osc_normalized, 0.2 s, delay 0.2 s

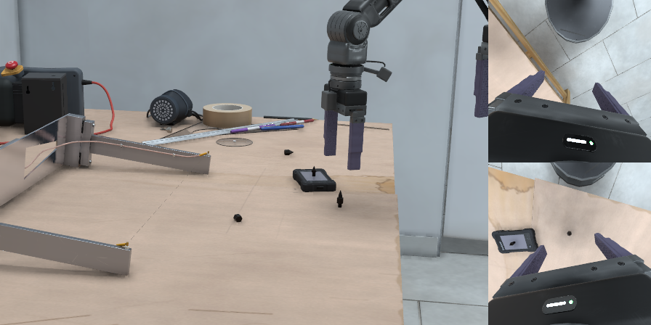R 423 -384 109, 1 0 -100, 31 95 0, 110. L 417 11 262, 0 0 -100, 0 100 0, 110. Camera 1532 817 518, -56 -79 -25, -81 58 1

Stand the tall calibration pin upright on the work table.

[0.002, -0.001, 0.005, 0.000, 0.000, 0.000, -0.99, 0.000, 0.000, 0.000, 0.000, 0.000, 0.000, -1.00]
